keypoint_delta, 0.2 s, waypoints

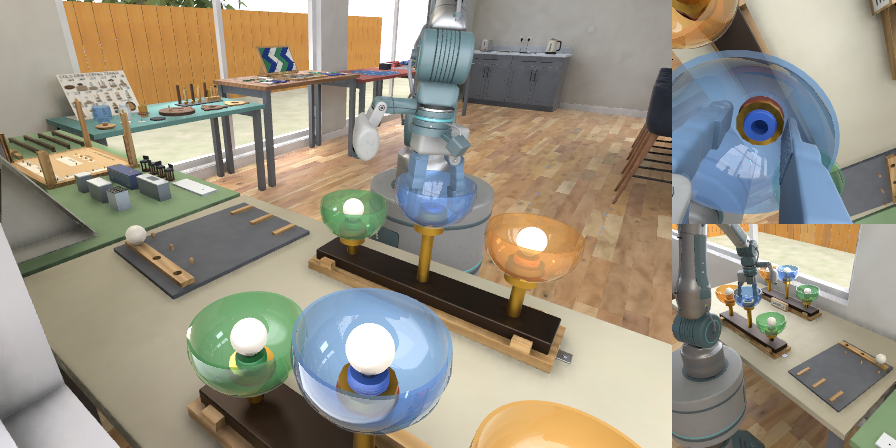R 146 285 649, -7 100 -1, -99 -7 -14, 61. Base. Camera 484, 0 44 90, 100 -1 0

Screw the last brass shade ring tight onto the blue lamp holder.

R500497495497500514506501479 B500500500
